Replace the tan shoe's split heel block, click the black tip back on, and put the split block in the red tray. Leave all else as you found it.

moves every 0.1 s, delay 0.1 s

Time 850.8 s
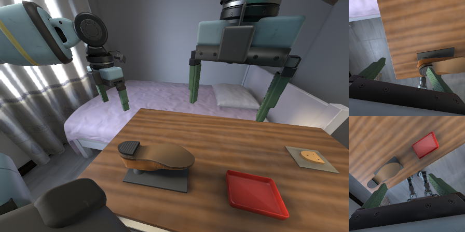C533 R524529299500600500584500446110e572497243 L446552343500600499585500447110e385511300 E533534

hold
B500499503
B499497511
B499495521
B499493532
B498490541
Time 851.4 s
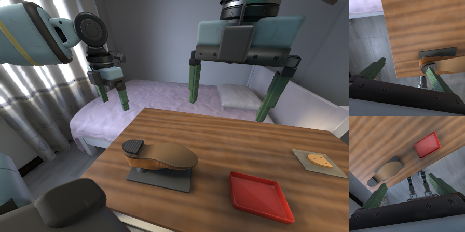C533 R524529299500600500584500446110e572497242 L446552343500600499585500447110e386511301 E533534

B497487550
B497485558
B497484565
B497483571
B497482575
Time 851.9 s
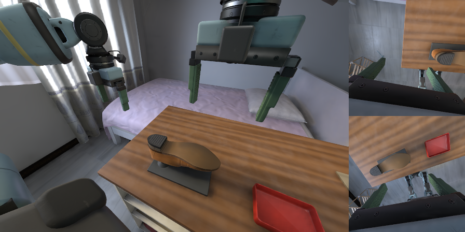C533 R524529299500600500584500446110e572497241 L446552343500600499585500447110e387511303 E533534

B497481577
B497480579
B497480579
B497481578
B498482573
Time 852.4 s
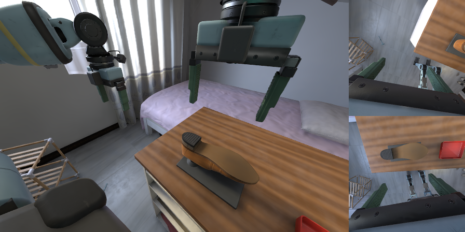C533 R524529299500600500584500446110e572497241 L446552343500600499585499447110e387511304 E533534

B498483569
B497485564
B497487557
B498488548
B498490539
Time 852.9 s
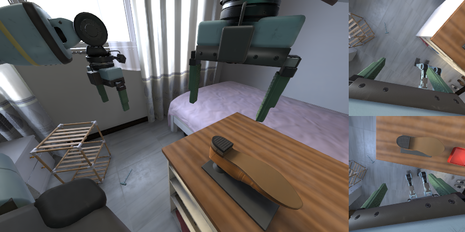C533 R524529299500600500584500446110e572497242 L446552343500600499585499447110e386511302 E533534

B499493529
B499496519
B499498509
hold
hold
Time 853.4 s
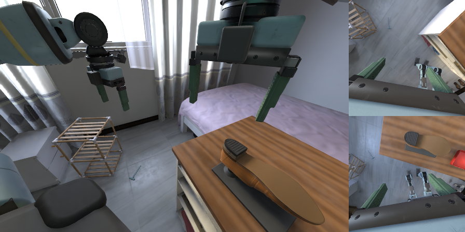C533 R524529299500600500584500446110e572497243 L446552343500600499585500447110e385511300 E533534

hold
hold
hold
E495501
E475505
E444512
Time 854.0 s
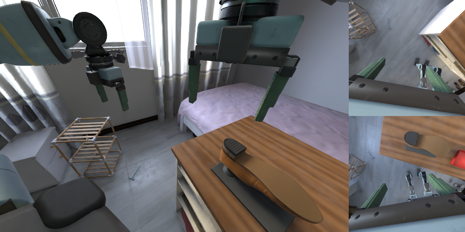C534 R523529299500600500585500447110e571497244 L444552343500600499585500448110e384511299 E532534

E410520
E384526
E371529
E374528
E391524
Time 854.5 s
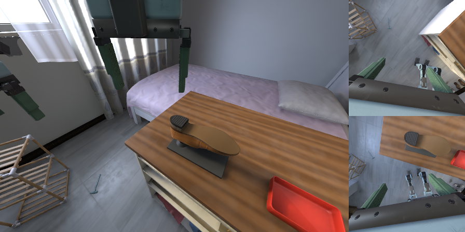C540 R484526302500600500600500498110e554494278 L394549299500600499600500498110e364508231 E502541

E422517
hold
hold
hold
hold
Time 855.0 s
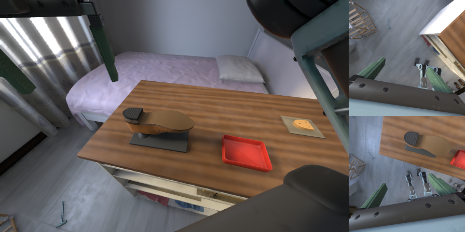C545 R460525293500600500595500531110e534493294 L376548261501600499595500531110e371506186 E482545

hold
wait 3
Le504493499
Le506488498
L501500500500500500475e506488498
R505505504500502500500 L500509499502500498500e500501494
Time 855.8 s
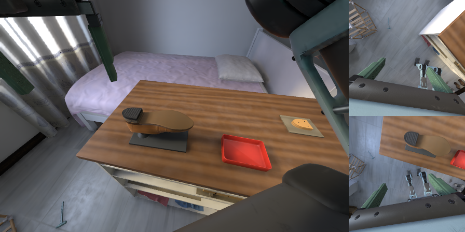C545 R460525293500600500595500531110e534493294 L376548260501600499595500532110e372504185 E482545

R512513509500504500500 L500521497505501496500e490524488
R519519513500506499500 L500532495508501494500e483546482
R523523517500508499500 L499539494510500492500e482563478
R524524517500508499500 L500540493510500492500e485575483
R521521515500507499500 L501534494508501493500e489583492
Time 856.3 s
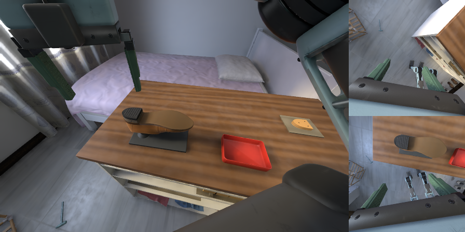C545 R469534299501600500598499521110e542495300 L377563258511599512594486530085e367520178 E482545

R518517513500506499500 L501529496507501494500e497585503
R517517512500506500500 L501528497506501495500e505579506
R521522515500507499500 L507528501505501495500
R527526519500509499500 L516525508506503495500
R526525518500509499500 L520516513504504498500
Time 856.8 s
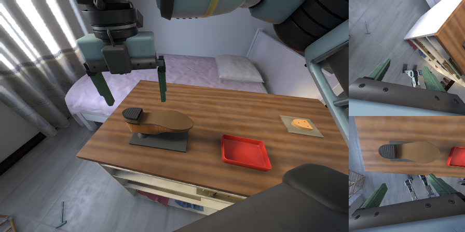C545 R480545307502600500600498508110e554500306 L380578258522594524593472524085e367562177 E482545

R521520514500507499500 L520505515501503500500
R516516511500505499500 L519496515499502501500e491473509
R515515511500505500500 L518495514499502501500e494485518
R515515511500505500500 L518495515499503501500e498508529
R516516512500506499500 L521494518499503502500e502524543
